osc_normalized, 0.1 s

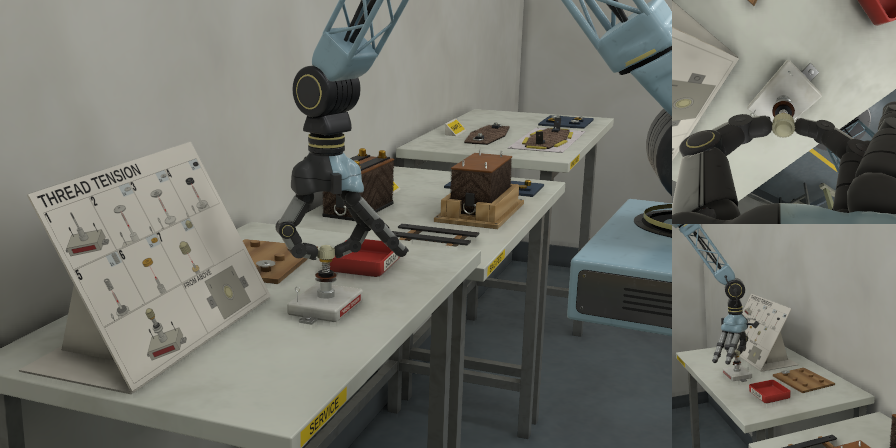R 632 5 93, 0 0 -100, -73 -69 0, 26, tips 0 -27 158, 30 125 157, 0 23 161, -30 121 160. Camera -93 1389 578, 44 -86 -27, -89 -46 0

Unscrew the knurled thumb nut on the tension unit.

[0.000, 0.000, 0.000, 0.000, 0.000, 0.138, 0.87, 0.000, 0.018, -0.012, 0.000, -0.025, 0.025, 0.000, -0.026, -0.018, 0.000, -0.025, 0.025]
